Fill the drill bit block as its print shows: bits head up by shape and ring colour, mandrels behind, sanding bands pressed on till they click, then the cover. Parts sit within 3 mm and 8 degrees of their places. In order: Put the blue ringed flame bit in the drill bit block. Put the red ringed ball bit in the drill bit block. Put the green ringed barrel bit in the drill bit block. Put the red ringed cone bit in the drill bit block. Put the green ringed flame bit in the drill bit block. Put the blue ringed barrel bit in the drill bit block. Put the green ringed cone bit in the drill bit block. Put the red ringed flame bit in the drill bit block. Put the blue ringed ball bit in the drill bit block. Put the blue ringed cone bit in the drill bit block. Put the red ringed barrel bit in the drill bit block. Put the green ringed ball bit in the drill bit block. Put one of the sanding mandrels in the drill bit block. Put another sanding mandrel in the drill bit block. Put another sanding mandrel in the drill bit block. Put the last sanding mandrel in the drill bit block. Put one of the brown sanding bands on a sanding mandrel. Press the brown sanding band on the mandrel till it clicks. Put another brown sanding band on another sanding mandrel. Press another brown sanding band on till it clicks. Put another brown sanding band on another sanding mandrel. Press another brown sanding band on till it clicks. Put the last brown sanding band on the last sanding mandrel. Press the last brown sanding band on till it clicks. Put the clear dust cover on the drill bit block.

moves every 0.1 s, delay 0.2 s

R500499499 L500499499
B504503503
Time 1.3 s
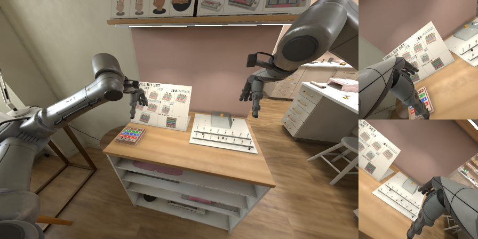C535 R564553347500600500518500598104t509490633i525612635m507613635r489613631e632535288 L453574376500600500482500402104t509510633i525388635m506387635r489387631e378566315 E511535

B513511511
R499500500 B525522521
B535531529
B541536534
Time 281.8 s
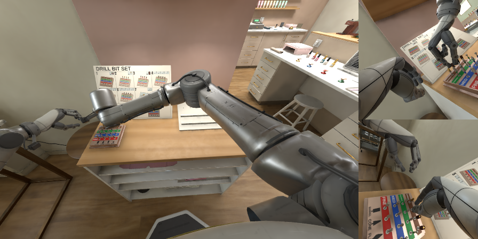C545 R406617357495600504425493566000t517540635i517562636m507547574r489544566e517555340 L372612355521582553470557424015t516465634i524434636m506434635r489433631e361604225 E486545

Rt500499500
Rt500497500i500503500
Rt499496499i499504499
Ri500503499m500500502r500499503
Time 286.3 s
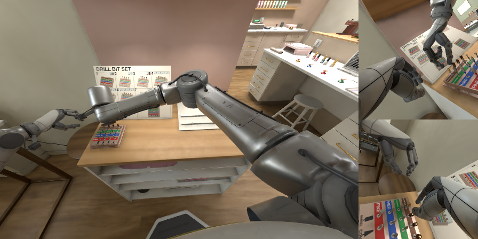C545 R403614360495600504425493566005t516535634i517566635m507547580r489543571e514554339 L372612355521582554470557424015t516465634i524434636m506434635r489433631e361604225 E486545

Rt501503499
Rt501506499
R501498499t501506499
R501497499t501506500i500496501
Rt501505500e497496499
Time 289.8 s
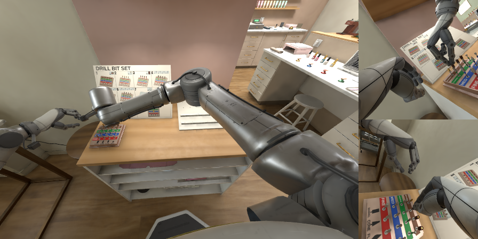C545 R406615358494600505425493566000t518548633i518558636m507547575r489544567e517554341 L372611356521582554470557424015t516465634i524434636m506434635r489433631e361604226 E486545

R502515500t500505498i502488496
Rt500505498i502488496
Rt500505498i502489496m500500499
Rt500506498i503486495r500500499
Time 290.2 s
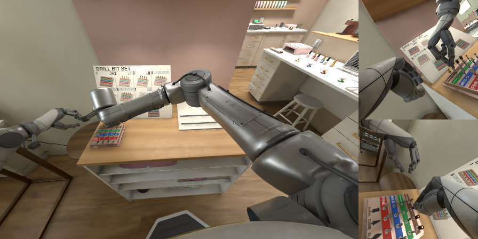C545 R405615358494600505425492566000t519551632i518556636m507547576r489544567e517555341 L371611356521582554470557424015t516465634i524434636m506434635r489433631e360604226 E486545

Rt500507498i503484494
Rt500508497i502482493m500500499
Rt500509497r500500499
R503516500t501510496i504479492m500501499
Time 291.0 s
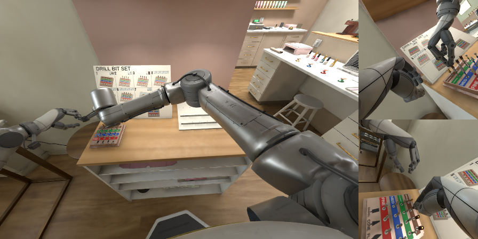C545 R405615358494600505425492566000t519551632i518560637m507548573r489544565e517555341 L372611356521582554470557424015t516465634i524434636m506434635r489433631e360604226 E486545

R502505499t501515494i505473489m500500499r500500499
Rt501514494i505474489
Rt501516493i505473488m500500499
R503505499t501517492i505472488
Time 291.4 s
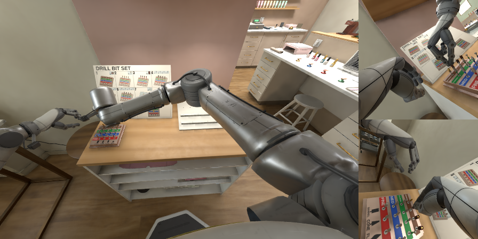C545 R406615358494600505425493566000t519550632i517559637m507547572r489545564e517554341 L372611356521582553470557424015t516465634i524434636m506434635r489433631e361604226 E486545

Rt501518492i505471487
Rt501518492i505471487m500500499
R502501499t500510495i503479491m500500501r500500501
R502497499t498495500i500495497m500499506r500499505
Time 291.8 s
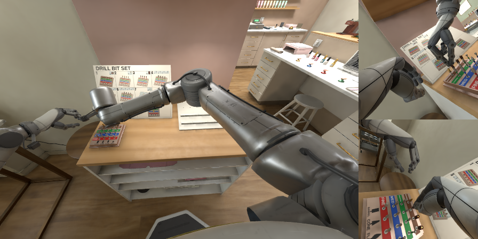C545 R406615358494600505425493566000t519551632i518560637m507548571r489545564e518554341 L372611356521582554470557424015t516465634i524434636m506434635r489433631e361604226 E486545

R502493499t497485502i496507499m500499508r500499506
R502488499t497486502i494509499m500500507r500499506e498491500
R502482499e498487500
R504477499e501484502
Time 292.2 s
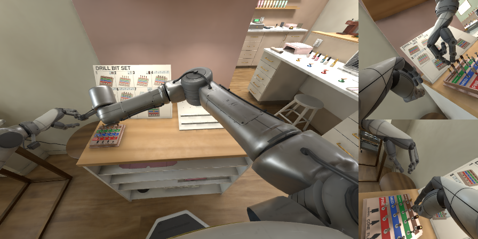C545 R407612357495600504425493566001t517538634i517564635m507547579r490544570e518552341 L372611355521582553470557424015t516465634i524434636m506434635r489433631e361604225 E486545

R517476502500501500500
R533479506500502500500t500499500
R546486510500503500500
R554494511499503500500e547493513
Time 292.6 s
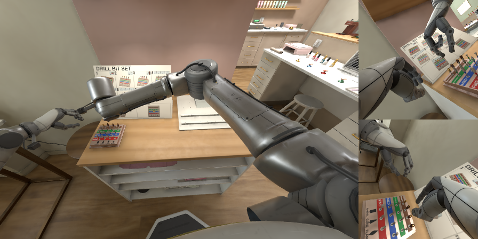C545 R413604359495600505426493567006t516535634i517567635m507547581r490544571e525546343 L372612355521582554470557424015t516465634i524434636m506434635r489433631e361604225 E486545

R557499511499504499500
R558500511499504499500
R557501511499504499500
R557500511499504499500e549497502
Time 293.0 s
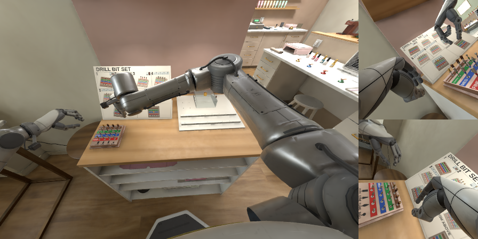C545 R435603363495600505430493571007t516534634i517567635m507547581r490544571e545545348 L372613355521582553470557424015t516465634i524434636m506434635r489433631e361605225 E486545

R557499511499505499500e548494499
R558500511499505499500
R558500511499505499500
R558500512499505499500
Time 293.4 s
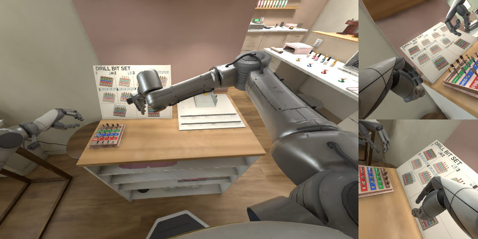C545 R458602368496600504434494575007t516534634i517567635m507547581r490544571e566543348 L372611355521582554470557424015t516465634i524434636m506434635r489433631e361604225 E486545

R557500512499505499500e548496489
R557499512499505499500e546493486
R556499514499505499500e543493484
R555500517499505499500e542493482
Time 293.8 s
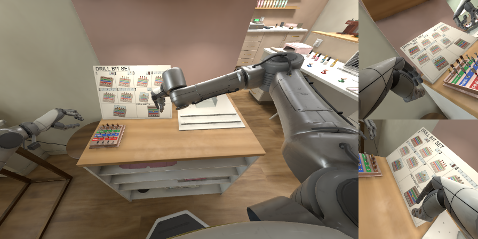C545 R480603373497600503440495580007t516534634i517567635m507547581r490544571e587542343 L372612355521582554470557424015t516465634i524434636m506434635r489433631e361604225 E486545

R553499521499505499500
R553500523499506499500
R551500527499506499500
R548499530500505499500
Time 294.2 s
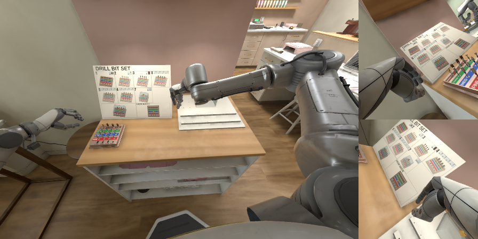C545 R502602381498600502446497584007t516534634i517567635m507547581r490544571e603539335 L371612355521582554470557424015t516465634i524434636m506434635r489433631e360604225 E486545

R546499533500505499500e519495487
R545499535500505500500e514493489
R544499536500505500500
R544500536500505499500
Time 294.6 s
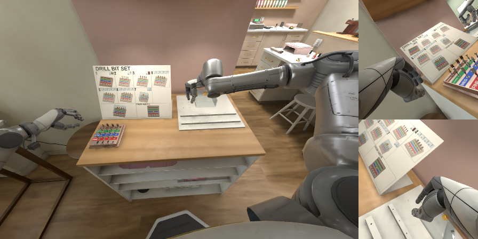C545 R521603395498600502452498588007t516534634i517567635m507547581r490544571e612537329 L371612355521582554470557424015t516465634i524434636m506434635r489433631e360604225 E486545

R544499536500505499500
R543499535500505500500
R544499535500505500500
R544499535500505499500e497498502
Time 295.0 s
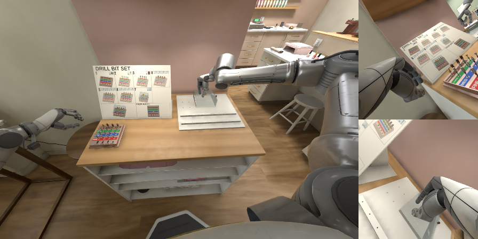C545 R539603410499600501458499591007t516534634i517567635m507547581r490544571e615536327 L371612355521582553470557424015t516465634i524434636m506434635r489433631e360604225 E486545

R543499536500504499500
R543498536500504499500
R544502535500504499500
R541507533501504499500
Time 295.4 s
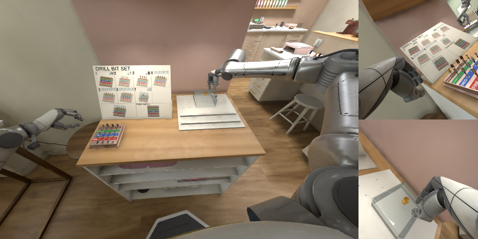C545 R557603426499600500464500593007t516534634i517567635m507547581r490544571e614536328 L371612355521582553470557424015t516465634i524434636m506434635r489433631e360604225 E486545

R530521525501503500500
R518534515
R508536506e491517507
R503527501e493513506
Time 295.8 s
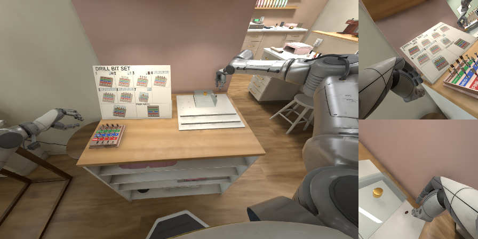C545 R570611436499600500467500595007t516534634i517567635m507547581r490544571e610542331 L371612355521582553470557424015t516465634i524434636m506434635r489433631e360604225 E486545

R500512499
hold
R499499498
hold
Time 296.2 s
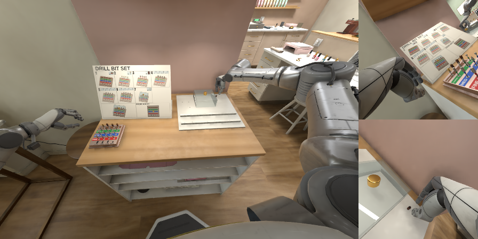C545 R571618437499600500467500595007t516534634i517567635m507547581r490544571e609545332 L371611355521582553470557424015t516465634i524434636m506434635r489433631e360604225 E486545

hold
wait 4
R497505497
R495511496
R495515496
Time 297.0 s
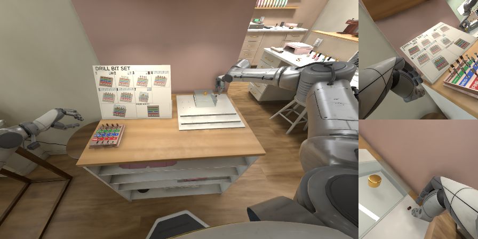C545 R571618437500600500468500595007t516534634i517567635m507547581r490544571e609546332 L371611355521582553470557424015t516465634i524434636m506434635r489433631e360604225 E486545

R497513498
R499508498
hold
hold
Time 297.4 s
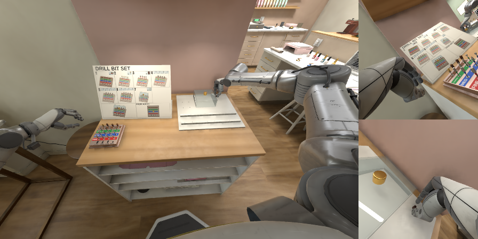C545 R569624436500600500468500595007t516534634i517567635m507547581r490544571e609548332 L371612355521582553470557424015t516465634i524434636m506434635r489433631e360604225 E486545

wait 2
Rt500502500i500499500
Rt501505500i501496500
R500499500
Rt501505500i501495500
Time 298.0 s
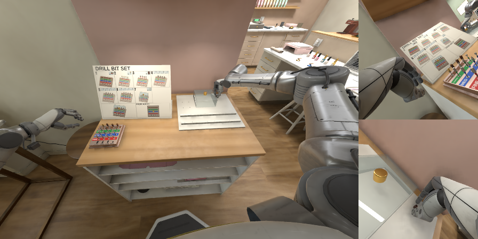C545 R569624436500600500468500595005t516535634i517566635m507547581r490544571e609548332 L371612355521582553470557424015t516465634i524434636m506434635r489433631e360604225 E486545

Rt501504500i500496500
Rt501504500i500495500
Rt500502499i500497499m500500499
Rt500504498i500496498m500500497r500500497
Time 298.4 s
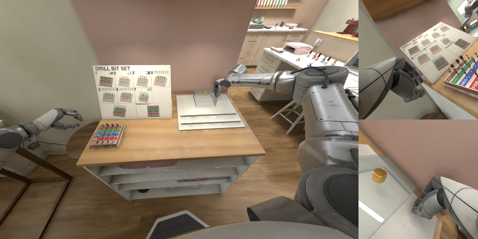C545 R569624436500600500468500595000t517540635i517562636m507547581r490544571e609549333 L371612355521582553470557424015t516465634i524434636m506434635r489433631e360604225 E486545

Rt501507498i501494498m500500496
Rt501507499r500500497
Rm500500497r500500497
hold
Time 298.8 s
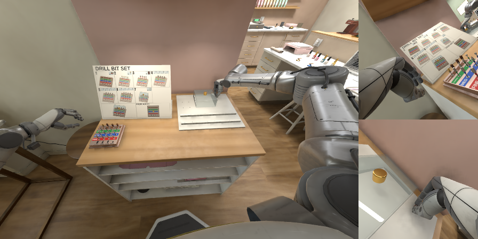C545 R569624436500600500468500595000t517540634i517561636m507547577r490544569e609549333 L371612355521582553470557424015t516465634i524434636m506434635r489433631e360604225 E486545

hold
R500489499
R500477498
R500462498
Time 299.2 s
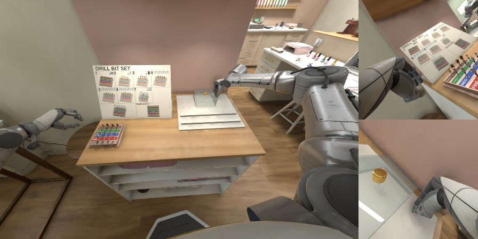C545 R569624436500600500468500595000t517540635i517561636m507547575r490544566e609548333 L371611355521582553470557424015t516465634i524434636m506434635r489433631e360604225 E486545

R498455496e501478498
R486457487
R474467477500498500500
R464482468500497500500
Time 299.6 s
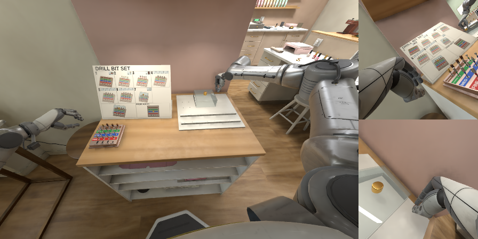C545 R568609435499600501468499595000t517541635i517561636m507547575r490544566e611539330 L371612355521582553470557424015t516465634i524434636m506434635r489433631e360604225 E486545

R459493464500496500500
R458499463500496500500t500506498m500500499r500501499
R457500462500496501500e500498500
R457500462499496501500t500506498e498497501
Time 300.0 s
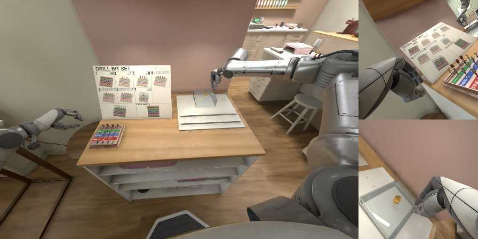C545 R553603423500600501464499593000t517541635i517561636m507547575r490544566e615536327 L371612355521582553470557424015t516465634i524434636m506434635r489433631e360604225 E486545

R457500462499495501500t500506498e496500503
R457500462500495501500t500506498e494502505
R457500463500495501500t500506498e493502506
R458500463500495501500t500506498
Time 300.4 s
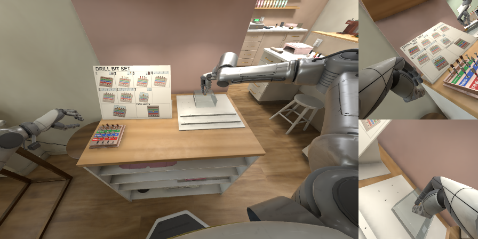C545 R535603407499600501458498591000t517541635i517561636m507547574r490545565e614536327 L371612355521582553470557424015t516465634i524434636m506434635r489433631e360604225 E486545

R457500463500495500500t500506498
R457499464500495500500t500506498
R456499465500495501500t500506498
R454500467500495501500t500505499e476503516
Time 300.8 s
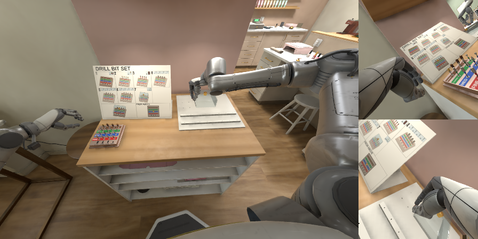C545 R518603393499600502452498588000t517541634i517561636m507547574r490545565e609537331 L371612355521582553470557424015t516465634i524434636m506434635r489433631e360604225 E486545

R453500470500495501500t499505499
R451499474500495501500t500506498
R449499478500494501500t500506498
R447499482500494501500t500506498e456505519
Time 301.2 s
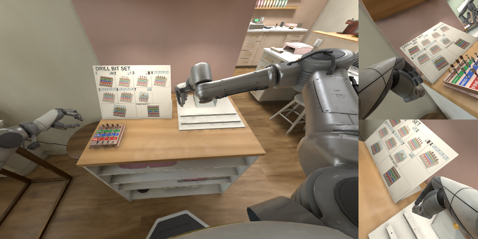C545 R498603380498600503446497584000t517540635i517561636m507547574r490545565e598539338 L371612355521582553470557424015t516465634i524434636m506434635r489433631e360604225 E486545

R447499485501495501500t499506499e453503517
R446499486501495501500t499506499
R446499488501495500500t499506498
R447498489501495500500t499506498
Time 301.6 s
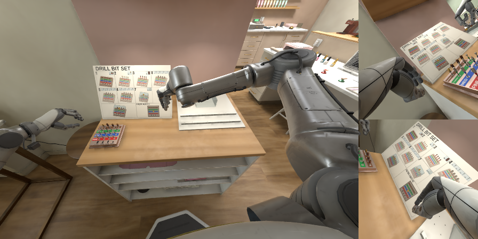C545 R476602373497600503440496580000t517540635i517561636m507547574r490545565e580540345 L372611355521582553470557424015t516465634i524434636m506434635r489433631e360604225 E486545

R447499488501495501500t499506498
R447499488501496501500t499506498e448503504
R446499489501496501500t499506498e447501501
R446499489501495501500t499506498e450504499
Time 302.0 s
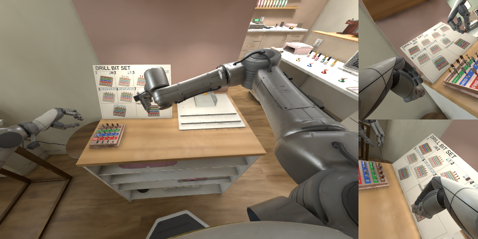C545 R453602368497600503434496575000t517540635i517561636m507547574r490545565e559542348 L372611355521582553470557424015t516465634i524434636m506434635r489433631e361604225 E486545

R446499489501495502500t499506498e450507496
R447499489501496502500t499506498e450506493
R447500489501496501500t499506498e447504489
R446498489501496501500t499506499
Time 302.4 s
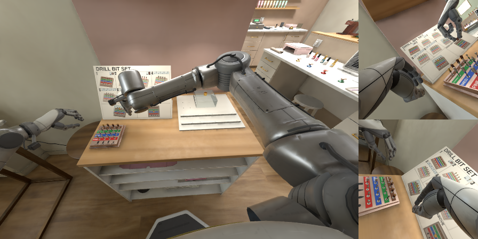C545 R430603364496600504430495571000t517540635i517561636m507547574r490545565e538544347 L372612355521582553470557424015t516465634i524434636m506434635r489433631e361604225 E486545

R447500489501496501500t499506499
R454508490501497502500t499506498
R464516492501498502500t499506498
R481521496t499506498e478515490
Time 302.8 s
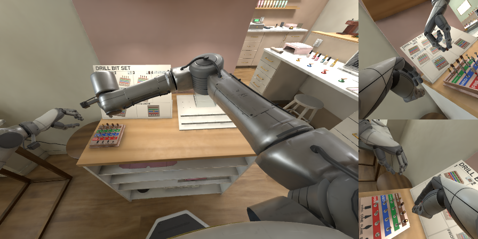C545 R408603359496600504426495567000t517540635i517561636m507547574r490545565e517545340 L372611355521582553470557424015t516465634i524434636m506434635r489433631e361604225 E486545

R495520499t499506498e489513496
R502513501501500501500t499506498
Rt499506498
Rt499506498
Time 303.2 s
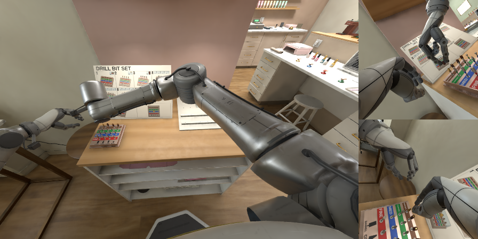C545 R401611358495600504425494566000t517540635i517561636m507547574r490545565e512550338 L372611355521582553470557424015t516465634i524434636m506434635r489433631e361604225 E486545

Rt499506498
Rt499506498
Rt499506499
Rt499506499
R502499499t499506498
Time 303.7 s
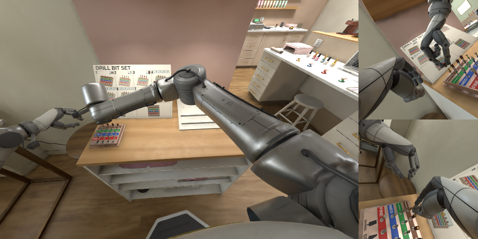C545 R401612358495600505425493566000t517540634i517561636m507547574r490545565e512550338 L372611355521582553470557424015t516465634i524434636m506434635r489433631e361604225 E486545

Rt499506498
Rt499506498
R502498500t499506498
Rt499506498
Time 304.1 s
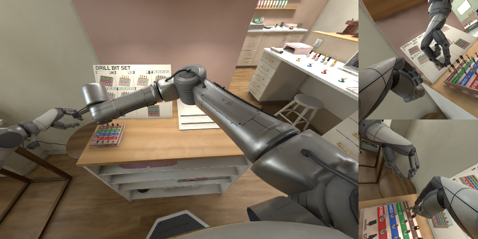C545 R401612358495600505425493566000t517540635i517561636m507547574r490545565e512550338 L372611355521582553470557424015t516465634i524434636m506434635r489433631e361604225 E486545

Rt499506498
R501499499t499506498
Rt499506498
Rt499506499
Rt499506499
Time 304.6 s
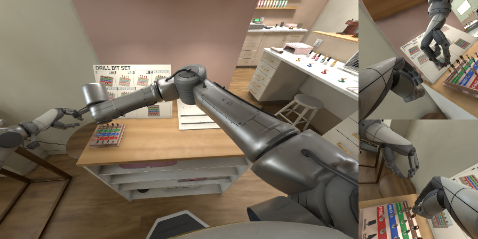C545 R401611358495600505425493566000t517540634i517561636m507547574r490545565e512550338 L372611355521582553470557424015t516465634i524434636m506434635r489433631e361604225 E486545

R501499498t499506498
R499501495t499506498
R498502494t499506498
Rt499506498
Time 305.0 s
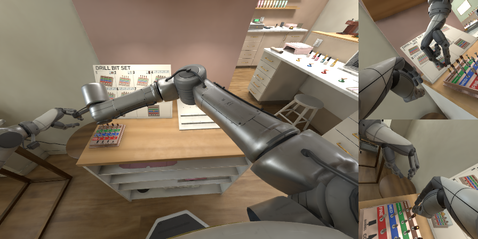C545 R400612358495600505425493566000t517540635i517561636m507547574r490545565e512550338 L372611355521582553470557424015t516465634i524434636m506434635r489433631e361604225 E486545

R501501499t499506498
R502503500t499506498
R502504499t499506498
R502504499t499506498
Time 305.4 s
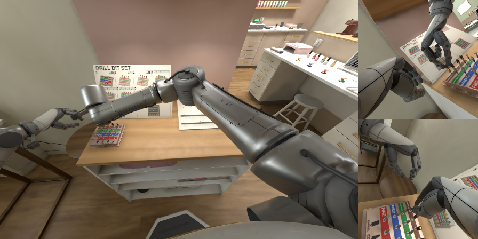C545 R400613357495600505425493566000t517540635i517561636m507547574r490545565e511551338 L372611355521582553470557424015t516465634i524434636m506434635r489433631e361604225 E486545

R501504499t499506499
R501504499t499506499
R501503499t499506498
Rt499506498
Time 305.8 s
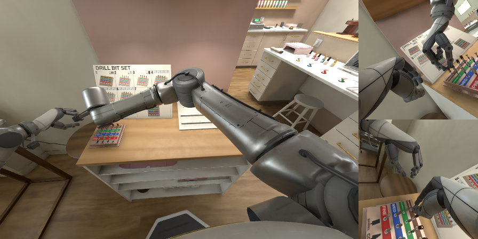C545 R400615357495600505425493566000t517540635i517561636m507547574r490545565e511553337 L372611355521582553470557424015t516465634i524434636m506434635r489433631e361604225 E486545

Rt499506498
Rt499506498
Rt499506498
Rt499506498
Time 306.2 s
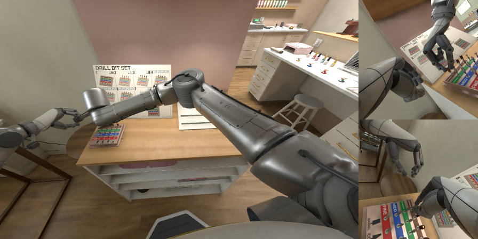C545 R400616357495600505425493566000t517540635i517561636m507547574r490545565e511553337 L372611355521582553470557424015t516465634i524434636m506434635r489433631e361604225 E486545

Rt499505499i501496499
Rt499502500i500498500
Rt500499500i499500500
Ri500500499
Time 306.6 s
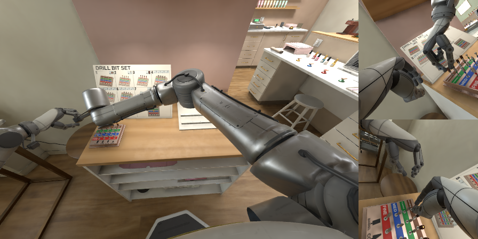C545 R400616357495600505425493566000t517540635i518561636m507547574r490545565e511553337 L372611355521582553470557424015t516465634i524434636m506434635r489433631e361604225 E486545

Ri500501499
Rt500499500i500502500
Rt500498499i500503500
Rt500497500i500503500
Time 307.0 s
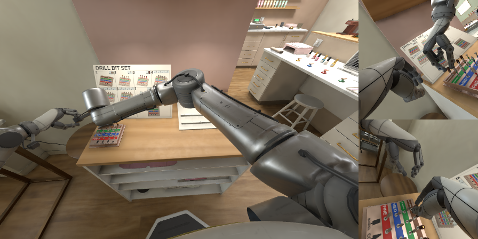C545 R400616357495600505425493566000t516538635i517562635m507547574r490545565e511553337 L372611355521582553470557424015t516465634i524434636m506434635r489433631e361604225 E486545

Rm500500502r500499502
Rt500499500m500499503r500499504
Rm500499504r500499505
Rm500500502
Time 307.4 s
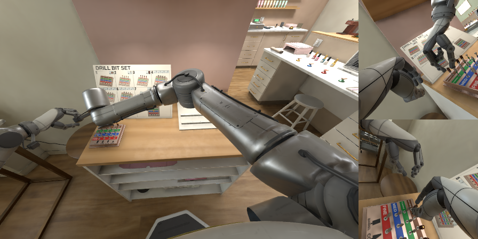C545 R400616357495600505425493566004t516536635i517565635m507547576r490544567e511553337 L372611355521582553470557424015t516465634i524434636m506434635r489433631e361604225 E486545

R502497499m500500502
R502492499m499501502r500500501
R501487500
R495488504
